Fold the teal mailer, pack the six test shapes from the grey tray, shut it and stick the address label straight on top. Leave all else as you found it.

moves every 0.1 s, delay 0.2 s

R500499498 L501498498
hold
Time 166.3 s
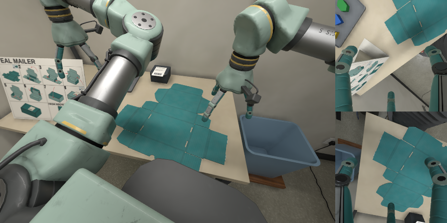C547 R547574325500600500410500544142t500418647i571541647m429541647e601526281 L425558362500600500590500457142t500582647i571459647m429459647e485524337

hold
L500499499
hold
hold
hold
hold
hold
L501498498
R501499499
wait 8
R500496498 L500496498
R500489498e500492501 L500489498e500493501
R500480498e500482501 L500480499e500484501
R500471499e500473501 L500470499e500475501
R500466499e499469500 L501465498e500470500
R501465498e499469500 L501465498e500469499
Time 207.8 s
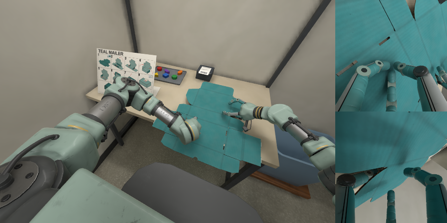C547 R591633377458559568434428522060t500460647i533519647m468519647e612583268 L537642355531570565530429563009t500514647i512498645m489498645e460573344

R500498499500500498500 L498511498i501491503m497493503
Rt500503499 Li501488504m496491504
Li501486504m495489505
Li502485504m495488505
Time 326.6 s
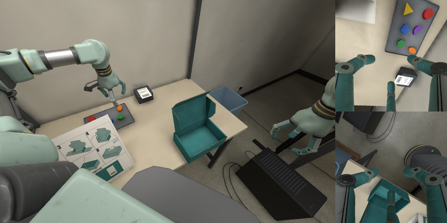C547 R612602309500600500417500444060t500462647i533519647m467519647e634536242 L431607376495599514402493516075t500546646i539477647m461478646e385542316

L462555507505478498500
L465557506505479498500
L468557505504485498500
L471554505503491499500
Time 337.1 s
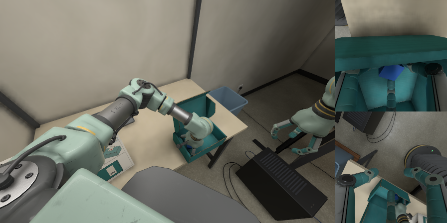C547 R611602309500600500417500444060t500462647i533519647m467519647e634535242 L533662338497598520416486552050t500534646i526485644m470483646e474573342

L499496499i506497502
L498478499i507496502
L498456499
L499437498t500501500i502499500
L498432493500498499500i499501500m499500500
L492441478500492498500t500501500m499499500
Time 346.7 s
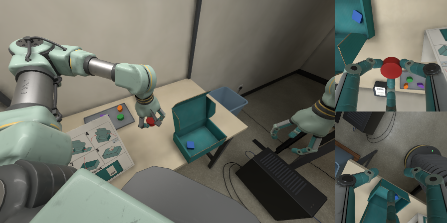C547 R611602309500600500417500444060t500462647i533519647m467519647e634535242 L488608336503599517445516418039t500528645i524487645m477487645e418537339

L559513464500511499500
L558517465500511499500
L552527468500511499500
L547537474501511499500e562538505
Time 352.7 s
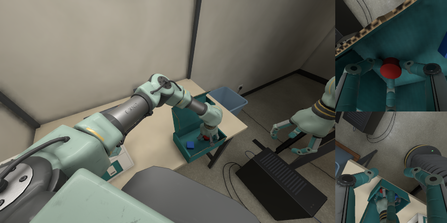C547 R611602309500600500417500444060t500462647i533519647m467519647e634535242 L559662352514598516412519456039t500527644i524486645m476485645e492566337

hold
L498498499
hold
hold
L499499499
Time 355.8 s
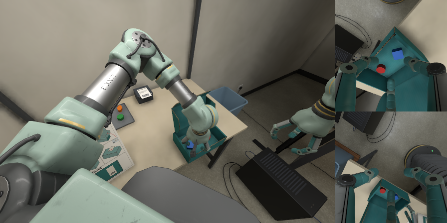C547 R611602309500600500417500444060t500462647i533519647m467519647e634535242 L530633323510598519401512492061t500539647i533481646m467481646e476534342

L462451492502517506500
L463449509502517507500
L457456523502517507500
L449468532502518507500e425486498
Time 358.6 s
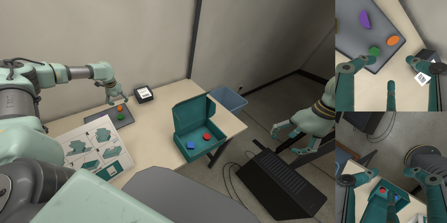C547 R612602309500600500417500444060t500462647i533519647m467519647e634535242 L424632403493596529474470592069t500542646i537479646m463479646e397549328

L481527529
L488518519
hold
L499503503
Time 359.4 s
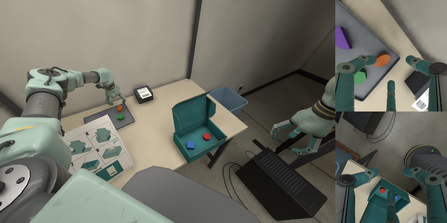C547 R612602309500600500417500444060t500462647i533519647m467519647e634535242 L416644415493595530474469592069t500542646i537479646m463479646e406558334

hold
L500501498501497499500t500495500i496502500m504502500
L500506497501491497500
L499512496501485495500i496502500m504502500
L500515496502481494500t500496499i495503499m505503499
L500516496502480494500t500499500i499501500m501501500e510508506
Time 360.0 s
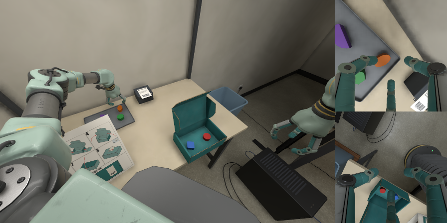C547 R612602309500600500417500444060t500462647i533519647m467519647e634535242 L416646415493595530467470589061t500538647i534481646m467481647e406559334

L500517496502480494500
L500519497502482494500
L499524497501485495500
L500527497501489497500
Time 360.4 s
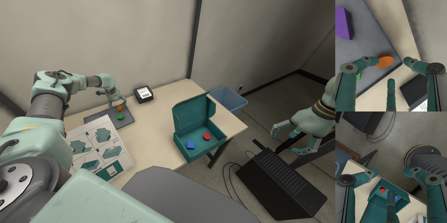C547 R612602309500600500417500444060t500462647i533519647m467519647e634535242 L416652414493595530446471579058t500537646i532482646m468482646e408561335

L500528497
L501522497
hold
L501506498t500496500i498500501m503502500
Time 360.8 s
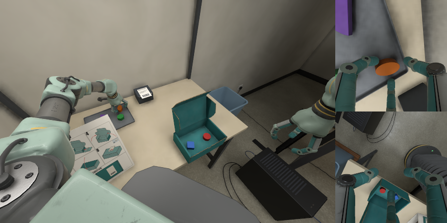C547 R611602309500600500417500444060t500462647i533519647m467519647e634535242 L415661414493595530438472573057t500537646i531483645m468482646e412568336

Lt500495500i498499502m504502500
Lt500495500i498499502m504502500
Lt500495500i498499502m504502500
Lt500495500i498499502m504502500
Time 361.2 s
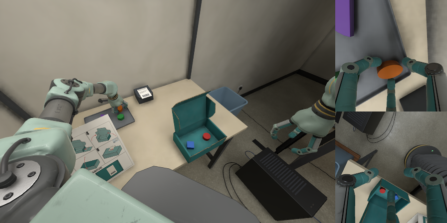C547 R612602309500600500417500444060t500462647i533519647m467519647e634536243 L415662414492595530438472573048t500532646i527487644m471484646e413569337

Lt500495500m504502500
Lt500495500i499498503m504502500
Lt500495500i499498503m504502500
Lt500500501i499498503m501501500
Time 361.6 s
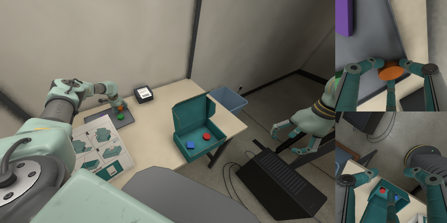C547 R612602309500600500417500444060t500462647i533519647m467519647e634535243 L415662414492595530438472573038t500526647i523489644m475486646e413569336

Lt500497499i499498501m504503498
Lt500492496i494501498m511506495
Lt500487494i488504495m517509492
Li488504496m517509493
Lm516510493
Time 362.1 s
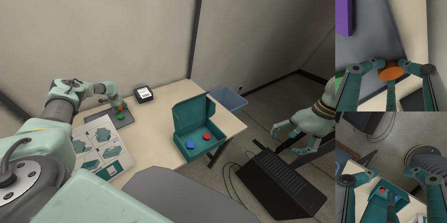C547 R612602309500600500417500444060t500462647i533519647m467519647e634535243 L415662414492595530438472573034t500524646i521491644m477486646e413569336

hold
L500500498
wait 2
L503478496
L507457492
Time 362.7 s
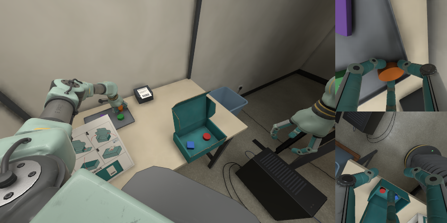C547 R612602309500600500417500444060t500462647i533519647m467519647e634535242 L415662414493595530437472573032t500523646i520491643m477487646e413569336

L517445483500501500500t500492497i490501497m514509494
L528446471t500491496i488502495m515510493
L538455462500502500500t500490496m516510493
L544460458500502500500i488503495
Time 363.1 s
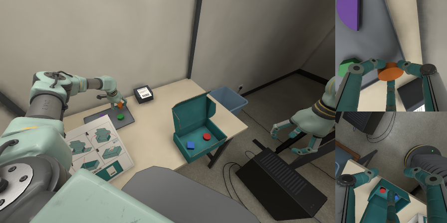C547 R611602309500600500417500444060t500462647i533519647m467519647e634535242 L420649409493595530438472573033t500523645i520490644m477486646e404557333

L547465457500502500500
L547467456500502500500
L547467456500502500500
L547467456499502500500
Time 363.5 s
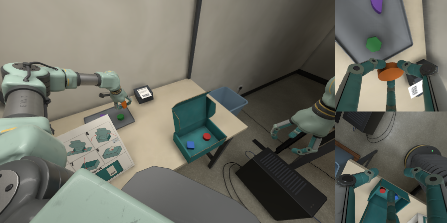C547 R612602309500600500417500444060t500462647i533519647m467519647e634535242 L434637396494595531440472575032t500523645i520490644m477486646e398550329

L547467456499502500500
L547467456499502500500
L548467456500503500500
L547467456e518479511
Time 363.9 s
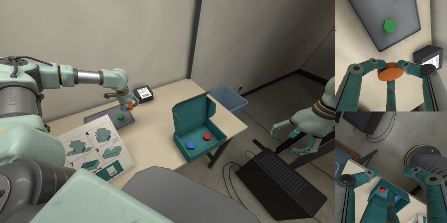C547 R612602309500600500417500444060t500462647i533519647m467519647e634535242 L449627382494595531441472576032t500523645i520490644m477486646e397545328

L547467456500503500500
L546468456499502500500
L547468456499502500500
L547468456499502500500
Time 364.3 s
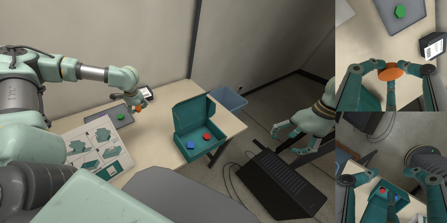C547 R612602309500600500417500444060t500462647i533519647m467519647e634535242 L464617368495595531443472577032t500523645i520490644m476486646e402538331

L547467456t500491497i487502495m517510492
L546467456500502500500t500495498i492500497m512507495
L546468456500502500500
L547471455500502500500t500494498i491501497m513508495
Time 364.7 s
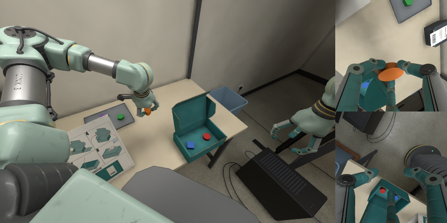C547 R611602309500600500417500444060t500462647i533519647m467519647e634535242 L479606354496595531445472579033t500523646i520490644m476486646e415528336

L548477454499502500500
L550484453499502500500t500495498i492500497
L550497453499502500500
L548511454500502500500
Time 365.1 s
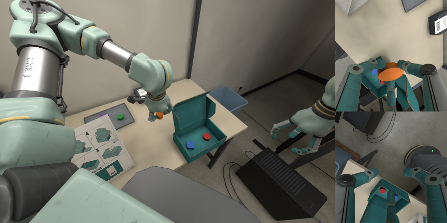C547 R611602309500600500417500444060t500462647i533519647m467519647e634535242 L495599339497595531447472580033t500523646i520490644m476486646e434516338

L544527458500502500500
L540539462500503500500
L535548466
L531553470499502499500i491502497m514507494
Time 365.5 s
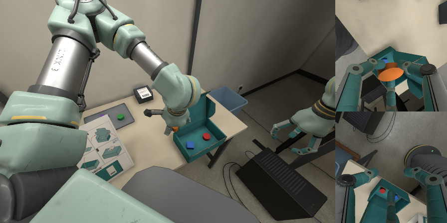C547 R611602309500600500417500444060t500462647i533519647m467519647e634535242 L510605326497595532449471581033t500523646i520489644m476486646e460514340

L526558478499502499500t499493497i489503496m516508493
L524558488500502499500t499492497i488503495m518509492
L531548505500503499500t499491497i487504495m518510492
L540534521t499492497
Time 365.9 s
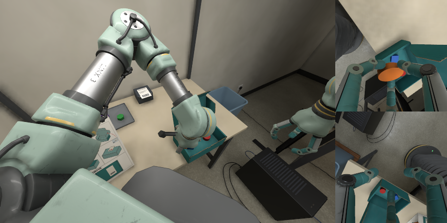C547 R611602309500600500417500444060t500462647i533519647m467519647e634535242 L519623318497595531451472582033t500523645i520490644m476486646e479529341

L549518535500503499500t499492497
L551510541t499492497
L549509545500502499500t499492497e510524499
L543514546500502499500e510532499
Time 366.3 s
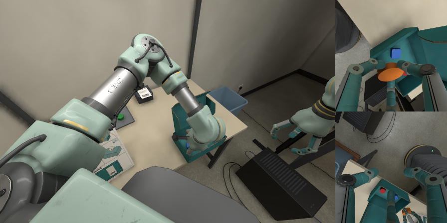C547 R611602309500600500417500444060t500462647i533519647m467519647e634535242 L534633326498595531453472584032t500522645i520490644m476486646e485539340

L530531535
L517548523
L506559510
L501560503
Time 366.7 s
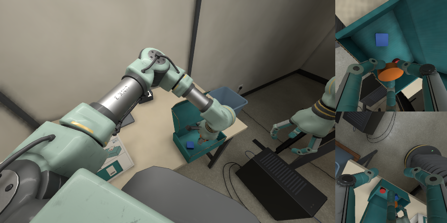C547 R611602309500600500417500444060t500462647i533519647m467519647e633535242 L546642339499595530454473584032t500522645i520490644m476486646e488551340

L499550500
L498538499
L498525499
L498515499t499495498i489502496m516508493
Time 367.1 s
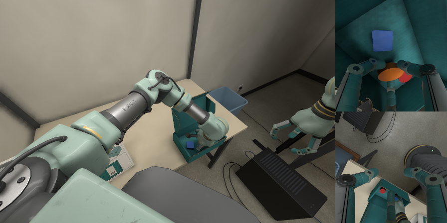C547 R611602309500600500417500444060t500462647i533519647m467519647e634535242 L547659340499595531454472584032t500522645i520490644m476486646e490565338

L499508499t499497499i492501497m513506495
Lt499496499m514507495
Lt499494498i490500497m516508493
Lt499492497i489501496m518508492
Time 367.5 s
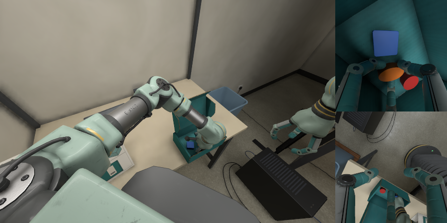C547 R611602309500600500417500444060t500462647i533519647m467519647e634535243 L547663340500595531454472584033t500524646i520491643m476486646e490568337

Lt499490497i487502496m519509492
Lt499491497m518508493
L499499500t499491497
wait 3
L499499499
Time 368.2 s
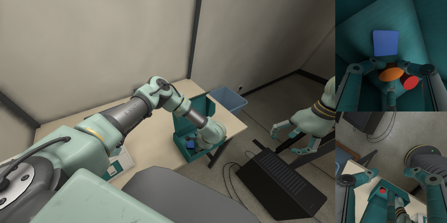C547 R611602309500600500417500444060t500462647i533519647m467519647e634536243 L547663340500595531454473584032t500523646i520491643m477486646e490568337

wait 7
Lt499494497i490502496m514508494
Lt500498499i496500499m506503498
Lt500501500i501500500m499500500
Lt500502500i502499500m498499500
Lt500503500i503498500m498498500
Lt500504500i504497501m497498500
Lt500506500i507494502m496498500
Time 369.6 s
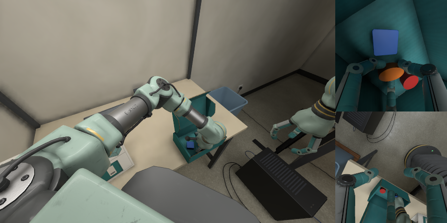C547 R611602309500600500417500444060t500462647i533519647m467519647e634535242 L547663340500595531454472584036t500525646i521491643m474485646e490568337

Li509492503m498499500
Lt500503500i511490504
L498499499i512489504
L498498499i512489504
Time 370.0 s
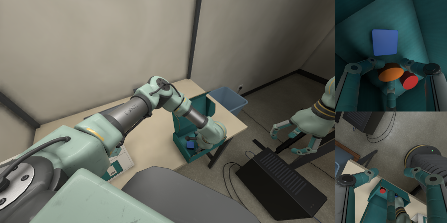C547 R611602309500600500417500444060t500462647i533519647m467519647e634535242 L547663340500595531454472584045t500531646i523489643m471483646e490568337

L498482498t500501500i513488504
L497463498i513489504
L497444498i511491503
L496435497i497503500
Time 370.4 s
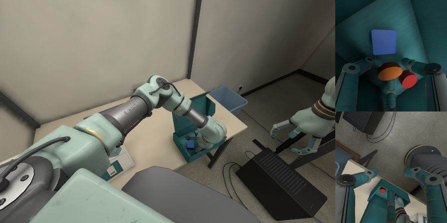C547 R611602309500600500417500444060t500462647i533519647m467519647e634535242 L547660339499595531454472585053t500532646i532480647m471483646e490565338

L488439486500499500500i492507498
L478449474500498500500i491507498
L465465462499497500500i495504499
L456479457499497500500t500505500i502499500m496498500
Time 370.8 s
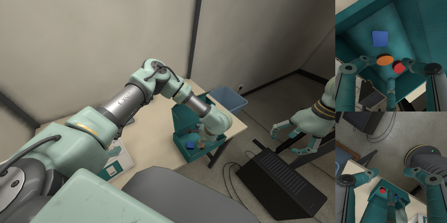C547 R611602309500600500417500444060t500462647i533519647m467519647e634535242 L545641337500595531454473584053t500533646i532481647m471483646e487548340

L448488456498496500500t500509500i507496500m492496500
L446489458498496500500m493496500
L450478465498496500500
L459462476499496500500
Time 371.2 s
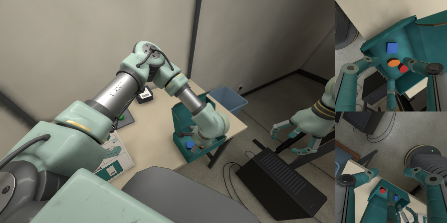C547 R611602309500600500417500444060t500462647i533519647m467519647e634535242 L532634324499595530451474583062t500539646i533481647m466481646e482540342

L464451492499496500500
L465448508499496500500
L459456522498497500500
L452467531498497500500
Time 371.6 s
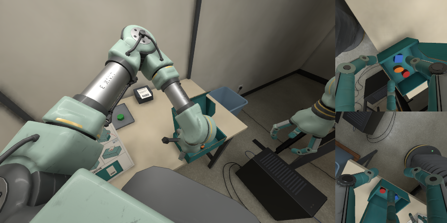C547 R611602309500600500417500444060t500462647i533519647m467519647e634536242 L518622318499596529447475581068t500542646i536479647m464479646e474527342

L446477536498497500500e414495502
L443484538499496500500
L442487538499496500500
L442488538499496500500
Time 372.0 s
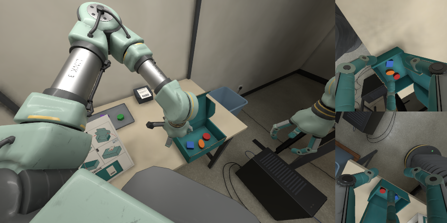C547 R611602309500600500417500444060t500462647i533519647m467519647e634536242 L503612328498596527444477580068t500542646i536479647m464479646e447522342

L443488538499496500500
L443488538
L443488538499496499500
L443488538
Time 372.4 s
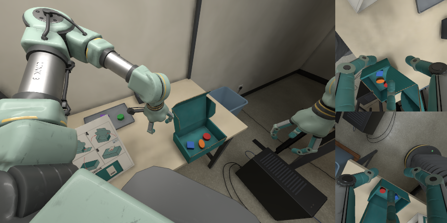C547 R611602309500600500417500444060t500462647i533519647m467519647e634535242 L485608341497597525440478577068t500542646i536479647m464479646e420525337

L443488539500496500500
L443488538500496500500e452524472
L443489538499496500500e458524473
L443491538499496500500
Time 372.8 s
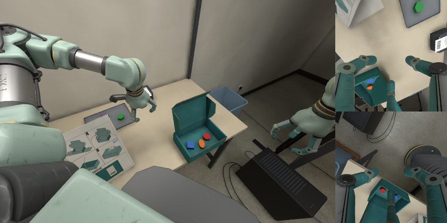C547 R612602309500600500417500444060t500462647i533519647m467519647e634535242 L467604354497597524437480575068t500542646i536479647m464479646e399531327

L443498538499497500500
L445506537500496500500
L448519535500496500500
L452531532500496500500
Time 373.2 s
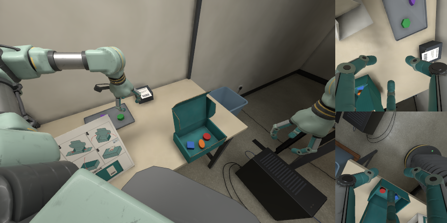C547 R612602309500600500417500444060t500462647i533519647m467519647e634536242 L449603367497597522434481573068t500542646i536479647m464479646e388539319

L457542529499496500500
L461548527
L468553525500497500500
L474556524
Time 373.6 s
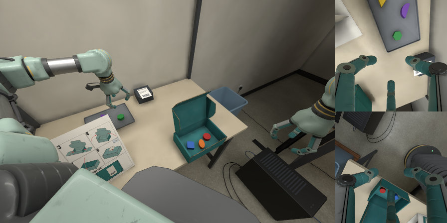C547 R612602309500600500417500444060t500462647i533519647m467519647e634536242 L433613378496598521431483570068t500542646i536479647m464479646e385544317

L481556523e519511520
L486554523e522512523
L491545520
L495534515
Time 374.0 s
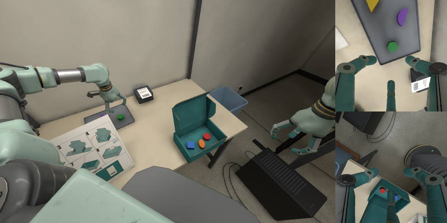C547 R612602309500600500417500444060t500462647i533519647m467519647e634536242 L425632386496598520429483569068t500542646i536479647m464479646e390549322

L498520508
L499509503
hold
hold
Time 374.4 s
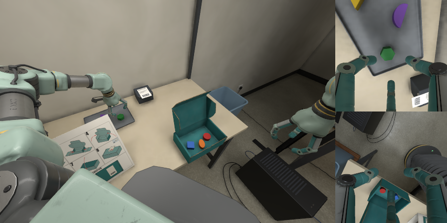C547 R612602309500600500417500444060t500462647i533519647m467519647e634535242 L423643391496598520430483569068t500542646i536479647m464479646e393551325

hold
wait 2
L502498498
hold
hold
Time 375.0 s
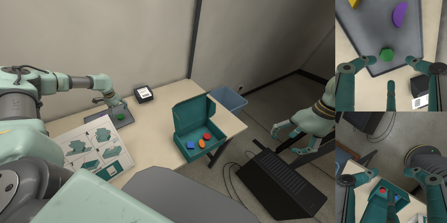C547 R612602309500600500417500444060t500462647i533519647m467519647e634535242 L423643392496598521430483569068t500542646i536479647m464479646e394552325

hold
L501498498
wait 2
L498513500500499501500t500497500i497502500m503502500
L496527502t500496500i496503500m504502500
